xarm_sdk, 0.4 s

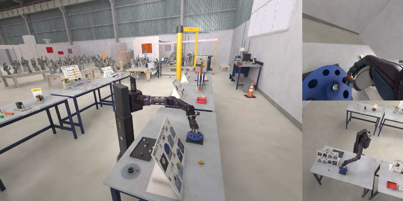R 187 -769 80, 0 0 -100, -43 -91 0, 8, tips 12 27 104, 20 48 106, 5 48 105, -9 36 47, -18 35 43. Base. Camera -630 -1393 743, 51 78 -35, 83 -56 -4
arm.set_servo_cartesian([187.3, -768.6, 80.4, 179.9, -0.1, -25.2])
arm.set_gripper_position(87)
arm.move_thumb(12.2, 27.3, 104.4)
arm.move_index(20.1, 47.8, 105.9)
arm.move_middle(5.4, 48.5, 105.0)
arm.move_ring(-8.6, 35.7, 47.1)
arm.move_little(-18.4, 35.1, 43.1)
base.move(0.0, 0.0, 0.0)

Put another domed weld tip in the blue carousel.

arm.set_servo_cartesian([187.6, -770.0, 67.7, 180.1, -0.6, -25.2])
arm.set_gripper_position(0)
arm.move_thumb(15.1, 40.2, 100.4)
arm.move_index(18.2, 39.5, 102.8)
arm.move_middle(5.2, 43.3, 102.8)
arm.move_ring(-8.7, 35.9, 46.8)
arm.move_little(-17.9, 34.3, 43.8)
base.move(0.1, 0.0, 0.0)
